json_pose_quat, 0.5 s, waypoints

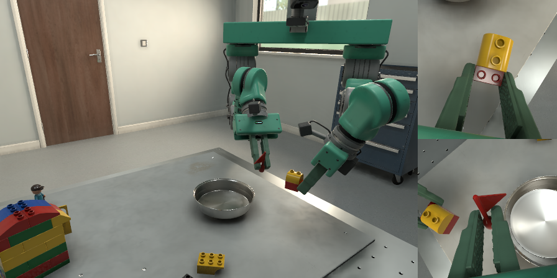R 648 -2 106, 60 31 -74, 46 -89 0, 12. L 632 93 71, -11 -46 -88, -97 24 0, 31. Base. Camera 1256 100 399, -88 -34 -34, -36 93 0
{"right": {"position": [0.648, -0.002, 0.106], "rotation": [0.086, -0.907, -0.218, -0.350], "gripper": 0.012}, "left": {"position": [0.632, 0.093, 0.071], "rotation": [0.189, 0.596, -0.766, 0.150], "gripper": 0.031}, "base": [0.000, 0.000, 0.000]}

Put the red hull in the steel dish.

{"right": {"position": [0.667, -0.096, 0.066], "rotation": [0.031, -0.967, -0.216, -0.130], "gripper": 0.000}, "left": {"rotation": [0.190, 0.596, -0.766, 0.150], "gripper": 0.000}}
